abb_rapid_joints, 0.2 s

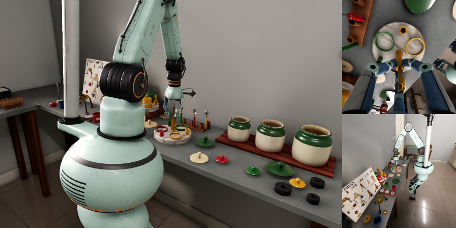R joints -11 25 124 -3 25 -164, 378 76 881, 0 0 -100, -100 4 0, 12, tips 0 -13 146, 13 7 147, -12 7 146. Torso joints 286. Base. Camera -565 -564 1322, 77 53 -36, 58 -82 2
MoveAbsJ [-10.8,24.7,123.6,-3.2,24.6,-163.9], vmax, fine, tool0;
g_MoveTo 11.5;
Set_thumb [0.0,-12.6,146.2];
Set_index [13.2,7.4,146.6];
Set_middle [-11.6,7.0,146.4];
Set_torso [285.7];
Set_base [0.0,0.0,0.0];

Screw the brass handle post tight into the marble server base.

MoveAbsJ [-11.1,24.6,123.6,-3.3,24.6,-163.6], vmax, fine, tool0;
g_MoveTo 0.0;
Set_thumb [0.0,1.9,138.5];
Set_index [-6.7,-3.5,134.7];
Set_middle [6.3,-4.1,134.5];
